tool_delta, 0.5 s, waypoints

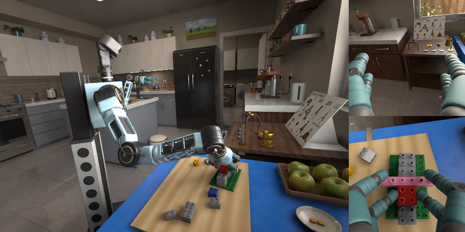R 187 355 604, 36 73 57, 85 0 -53, 53, tips 19 -36 131, 19 34 131, -19 22 129, -19 -21 129. L -169 16 1423, 97 19 -13, -16 13 -98, 112, tips 19 66 131, 19 -66 131, -19 -66 131, -19 66 131. Base. Camera 439, -1 23 97, 100 6 0

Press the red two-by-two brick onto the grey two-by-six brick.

R500500499499500501511t500495500i500506500m500509500r500489500 L501501500500500500500 B500500500
